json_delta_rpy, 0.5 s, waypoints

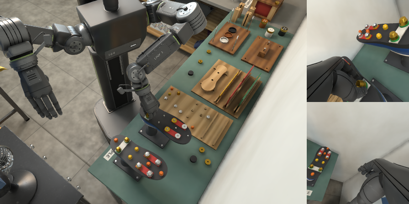R 434 -368 476, 0 0 -100, 100 0 0, 81, tips 13 -10 103, 18 89 104, 3 90 105, -11 90 102, -24 88 86. L 480 -73 198, -1 1 -100, -100 -9 1, 6, tips 14 -26 104, 13 -51 105, 6 -37 58, -8 -33 52, -17 -33 47. Base. Camera 891 -315 1015, -47 30 -83, 52 85 2

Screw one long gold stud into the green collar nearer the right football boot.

{"right": {"position": {"x": -0.3, "y": -0.7, "z": -0.2}}, "left": {"position": {"x": -1.2, "y": -0.7, "z": 0.9}, "rotation": {"roll": -0.4, "pitch": 0.0, "yaw": -62.1}, "grip": 0.00, "thumb": {"thumb_x": -0.2, "thumb_y": -13.8, "thumb_z": -4.5}, "index": {"index_x": 2.0, "index_y": 13.8, "index_z": -4.9}, "middle": {"middle_x": 0.0, "middle_y": 0.0, "middle_z": -3.7}, "ring": {"ring_x": -0.4, "ring_y": -0.4, "ring_z": -3.3}, "little": {"little_x": 0.0, "little_y": 0.0, "little_z": -2.7}}, "base": {"forward": 0.1, "left": -0.1, "turn_left": 0.0}}
